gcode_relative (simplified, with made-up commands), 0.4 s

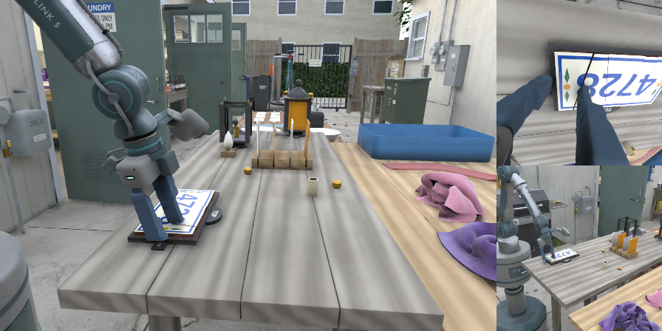R 411 151 32, 21 17 -96, 24 95 22, 46. Base. Camera 586 -411 310, -5 96 -29, 100 5 0

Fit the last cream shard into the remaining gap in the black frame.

G91 G1 X0.4 Y-0.4 Z27.7 A-0.3 B-0.6 C0.0 S45.9
